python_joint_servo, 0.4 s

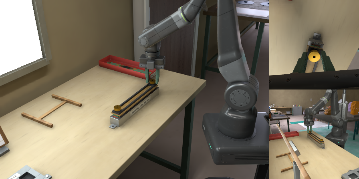R joints 24 25 101 0 55 -100, 396 -224 78, 0 0 -100, -97 25 0, 34. Torso joints 410. Base. Camera 458 975 705, 2 -87 -49, -100 0 -3
arm.servo_j([0.424, 0.431, 1.759, -0.003, 0.954, -1.743])
arm.gripper.move(0.034)
torso.move(0.410)
base.move(0.000, 0.000, 0.000)

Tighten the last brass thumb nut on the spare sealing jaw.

arm.servo_j([0.424, 0.429, 1.762, -0.002, 0.951, -1.774])
arm.gripper.move(0.000)
